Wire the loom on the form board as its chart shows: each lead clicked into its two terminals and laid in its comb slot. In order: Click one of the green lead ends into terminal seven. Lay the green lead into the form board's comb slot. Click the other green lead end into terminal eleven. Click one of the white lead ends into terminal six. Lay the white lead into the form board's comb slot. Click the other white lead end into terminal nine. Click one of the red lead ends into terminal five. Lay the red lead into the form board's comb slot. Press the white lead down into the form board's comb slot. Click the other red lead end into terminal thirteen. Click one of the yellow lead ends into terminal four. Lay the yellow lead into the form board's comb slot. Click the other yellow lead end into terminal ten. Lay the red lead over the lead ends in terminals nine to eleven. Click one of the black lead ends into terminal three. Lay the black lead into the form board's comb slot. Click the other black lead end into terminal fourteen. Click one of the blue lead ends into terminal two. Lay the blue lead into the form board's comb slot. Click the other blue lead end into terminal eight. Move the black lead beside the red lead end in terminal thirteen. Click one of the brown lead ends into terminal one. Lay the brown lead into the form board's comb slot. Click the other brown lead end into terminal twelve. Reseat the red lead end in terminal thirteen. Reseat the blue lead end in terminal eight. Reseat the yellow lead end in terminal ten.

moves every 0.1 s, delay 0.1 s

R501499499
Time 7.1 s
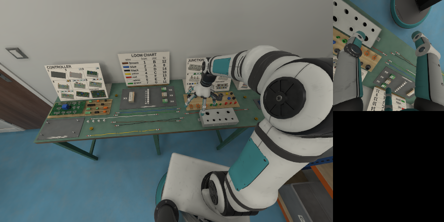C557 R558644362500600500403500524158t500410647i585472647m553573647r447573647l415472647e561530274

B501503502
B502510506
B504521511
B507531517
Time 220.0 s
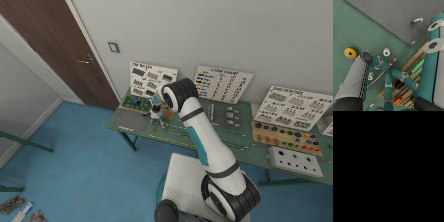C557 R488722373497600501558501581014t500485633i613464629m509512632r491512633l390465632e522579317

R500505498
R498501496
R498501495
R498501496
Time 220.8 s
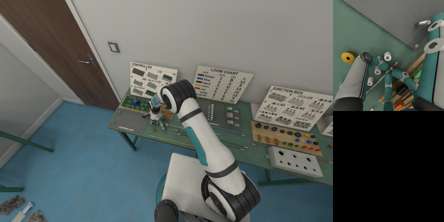C557 R487724372497600501558500581013t500485633i613464629m509512632r492512631l390465632e521580317

Rr499502504
hold
R500503498r498503505
hold
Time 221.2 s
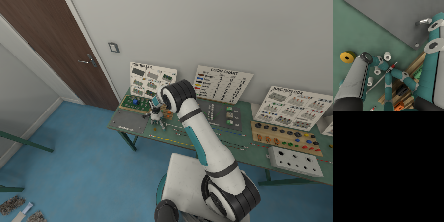C557 R487724372497600502558500581013t500485633i613464629m509512632r492511630l390465632e521581318

Rt500498500m501502500r497505506
R500500498r496506506
R501497499500499499500r496507507
R502498500
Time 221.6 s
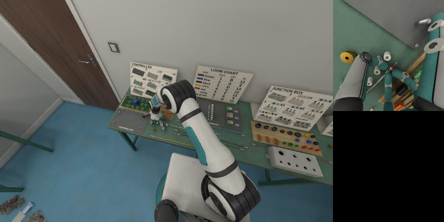C557 R487724372498600501558500581016t500483633i613464629m510514632r491512632l390465632e521580317

R503499501500499500500r496506505
R503501500
R502503499r497506504
hold
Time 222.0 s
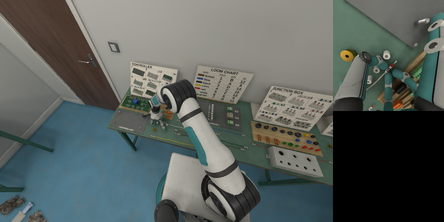C557 R488724373498600501557500582018t500483633i613464629m510514632r490513633l390465632e521580318

R501504498
Rr496506505
R500504497
Rr495507506
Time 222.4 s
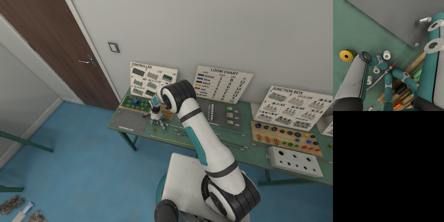C557 R487724373498600501557500582017t500483633i613464629m510514632r491513631l390465632e521581318

R500504497
hold
R501504498r496507507
hold
Rr496507507
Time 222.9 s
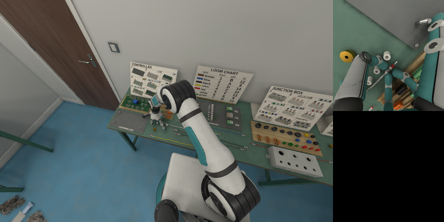C557 R487724373498600502557500582018t500483633i613464629m510514632r490514631l390465632e521581318

hold
R500501499500501500500r495507508
R500499499500502500500
R500499498500502500500
R501501496500503501500
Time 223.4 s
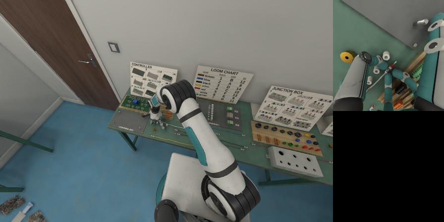C557 R487723372499600502560499580019t500483633i613464629m510514632r489515634l390465632e521580317

R501502495r497506506
R500503495r497506505
R500504494499500500500r496505505
R500504494
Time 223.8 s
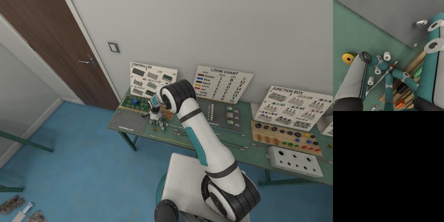C557 R487723372498600502561500579020t500483633i613464629m510514632r491517634l390465632e520580317

R500505495r495502504
R500506497
R501506498
R501506498r496502505
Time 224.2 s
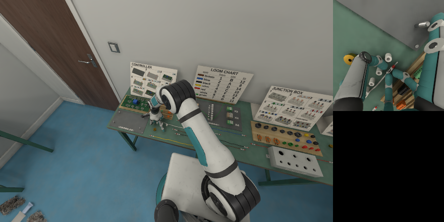C557 R486724371499600501561500579019t500483633i613464629m510514632r490515632l390465632e520580317

hold
hold
hold
hold
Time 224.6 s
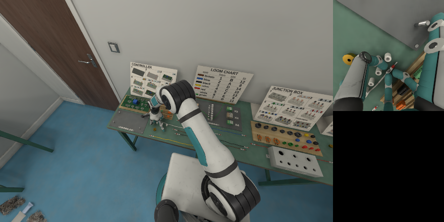C557 R486724371499600501561500579019t500483633i613464629m510514632r489514632l390465632e520581317

hold
hold
hold
hold
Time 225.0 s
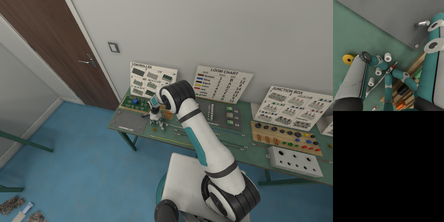C557 R486724371499600501561500579019t500483633i613464629m510514632r489514632l390465632e520581317

R500503498r497502506
R500501498
R499501497r497502506
R499501496
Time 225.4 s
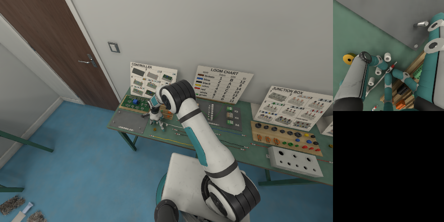C557 R486723371499600501561500579019t500483633i613464629m510514632r489514634l390465632e520580317

R498501495
R498502494r498502504
R498503494
R498503495r499502502
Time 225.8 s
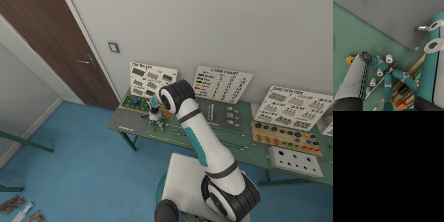C557 R485723370499600501561500579019t500483633i613464629m510514632r489514635l390465632e519580316

R498503495r499502502
Rr499502502
R500501497r499502502
R500499497i499499501
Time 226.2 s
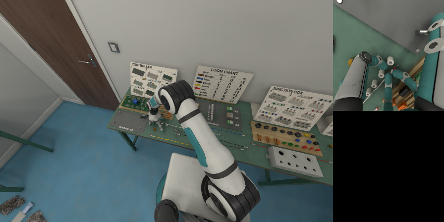C557 R485723369498600501561500579019t500483633i614464628m510514632r490514634l390465632e519579316

R501497499r499502501
R503496501r499501500
R505497503i499499500r500499498
R506498505i500499499r501498498
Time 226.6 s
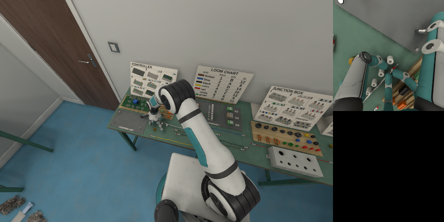C557 R485722370498600501561500579019t500483633i613463629m510514632r489515635l390465632e520579316

Ri498500502
R502499501i501500499r501499499
Ri504500497
Ri503500497
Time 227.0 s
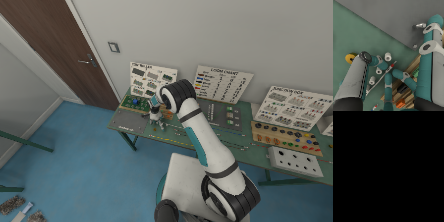C557 R486722371498600501561500579018t500483633i611464631m510514632r490514633l390465632e521579316

hold
Rl496498496
R501499498
R502499498l497499497
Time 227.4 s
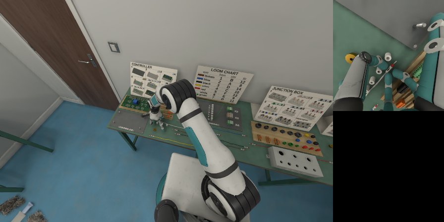C557 R486722371498600501561500579018t500483633i613463629m510514632r490514633l388463630e521579316

Rl499500499
hold
hold
hold
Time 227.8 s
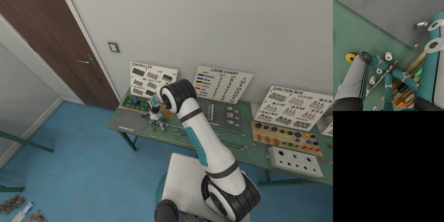C557 R487722371498600501561500579018t500483633i613463629m510514632r490514633l389464631e521579316

hold
hold
Rl498499498
hold
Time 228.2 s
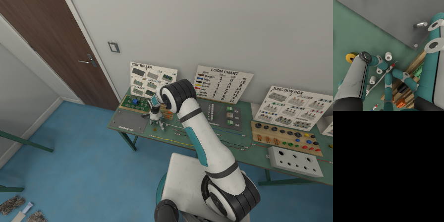C557 R487722371498600501561500579018t500483633i613463629m510514632r490514633l388464630e521579316

R501498499
R501494499
R500489499
R500486498500496500500
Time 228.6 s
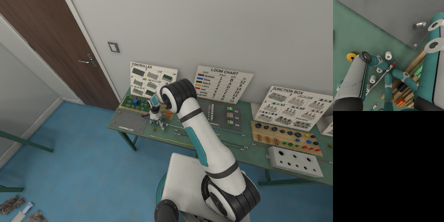C557 R487720371498600501560500580018t500483633i613463629m510514632r490514633l387463629e521577316

R499486498500491500500
R499491497500486500500
R499496496500483500500
R499499496500483500500
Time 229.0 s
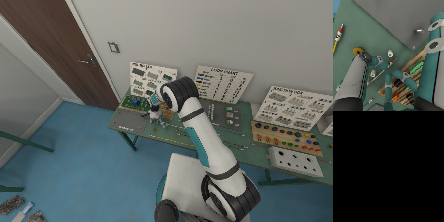C557 R486717370498600500545500589018t500483633i613463629m510514632r490514633l387463629e521575314

R500502496500485500500
R501507496500491500500
R501511497
R500511498
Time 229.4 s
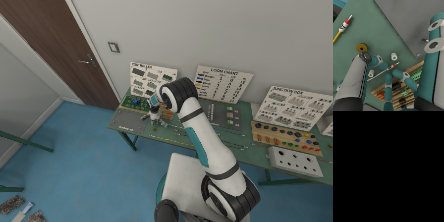C557 R486720369498600500531500595018t500483633i613463629m510514632r490514633l387463629e520577315

R500510498
R500507499
R501505499
R499502500
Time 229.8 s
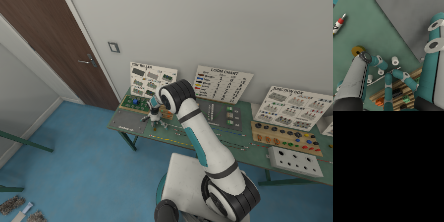C557 R486724369498600500532501595018t500483633i613463629m510514632r490513632l387463629e520579316

R497500500
R496500501
R496499501
R498497500
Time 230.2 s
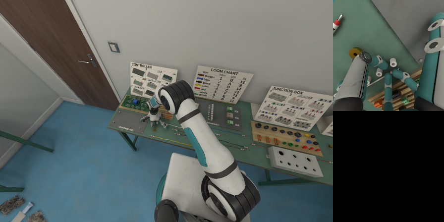C557 R484724370498600500532500595018t500483633i613463629m510514632r490513632l387463629e519580316

R500495499r500502501
R503494501
R506494504r500501500
R507497505
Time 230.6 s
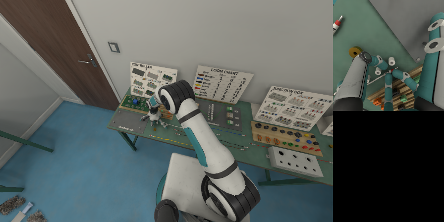C557 R485722371498600500532500595018t500483633i613463629m510514632r490514633l387463629e520579316

R505499504r500499500
R503500502
hold
hold
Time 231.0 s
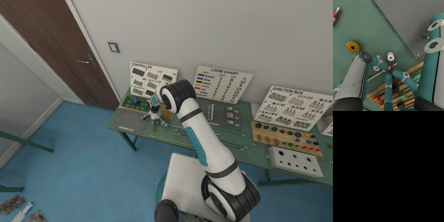C557 R486722372498600500532501595018t500483633i613463629m510514632r490514633l387463629e521580317

hold
R501500500501497500500
R502502501501495500500
R502504501500496500500
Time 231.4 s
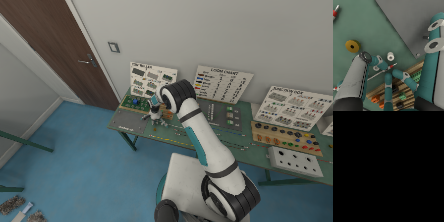C557 R486723373498600501528500596018t500483633i613463629m510514632r490514633l387463629e521580317

R501504500
R500503499
R500502498m500500501
R501502497
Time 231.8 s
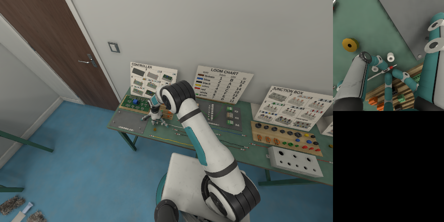C557 R486724373498600501527500596017t500483633i613463629m510513632r490513633l387463629e520582318

R501501496
R500500495500501500500
R500499495500503500500
R500499497
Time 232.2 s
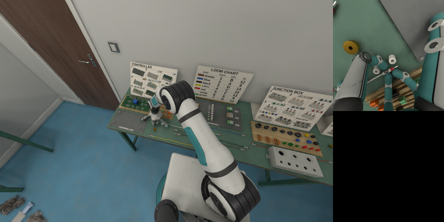C557 R486725371498600501529500596018t500483633i613463629m510514633r490513633l387463629e520581317

R501499500
R501500500
hold
R500500499
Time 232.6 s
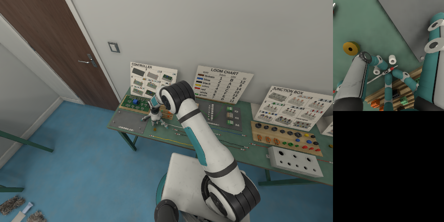C557 R486725371498600500529500596018t500483633i613463629m510514633r490513633l387463629e520582317

hold
Rr500501500
hold
hold
